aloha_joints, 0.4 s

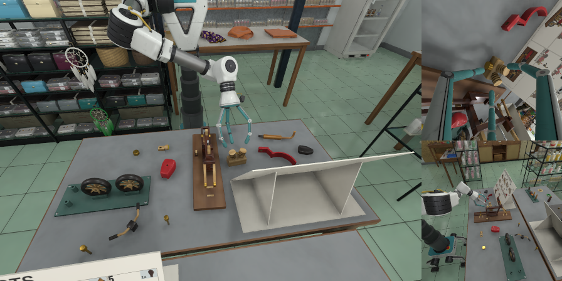R joints 88 5 -119 99 42 -69 109, 624 144 874, 58 6 -81, 81 7 59, 70, tips 0 -27 200, 42 24 199, -43 25 199. Torso joints 394. Base. Camera 1153 -29 1411, -71 10 -69, 14 99 0
[1.533, 0.094, -2.075, 1.735, 0.734, -1.196, 1.898, 0.40, 0.000, -0.027, 0.200, 0.042, 0.024, 0.199, -0.043, 0.025, 0.199, 0.394, 0.000, 0.000, 0.000]

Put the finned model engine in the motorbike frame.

[1.473, 0.059, -2.110, 1.594, 0.701, -1.111, 1.862, 0.40, 0.000, -0.027, 0.200, 0.042, 0.024, 0.200, -0.043, 0.025, 0.199, 0.394, 0.000, 0.000, 0.000]
